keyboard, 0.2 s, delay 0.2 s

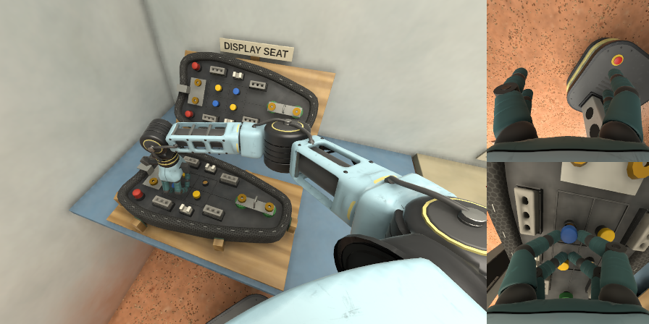R -206 550 357, 0 100 0, 17 0 99, 18, tips 19 -15 131, 19 19 131, -19 8 129, -19 -8 129. L -284 966 -220, 0 100 0, 54 0 84, 112, tips 19 66 131, 19 -66 131, -19 -66 131, -19 66 131. Base. Head -29 50. Camera 1451, 0 77 64, 100 0 0

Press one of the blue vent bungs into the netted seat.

R> f2 x14 thumb 0 -1 0 index -1 2 1 middle 0 1 1 ring 0 -1 1
